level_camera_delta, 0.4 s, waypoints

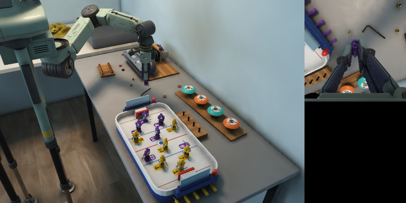R -32 688 1181, -1 100 0, 4 0 100, 12. Base. Camera 1608, 0 59 81, 100 0 0

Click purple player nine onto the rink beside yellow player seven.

R565496364500500500488
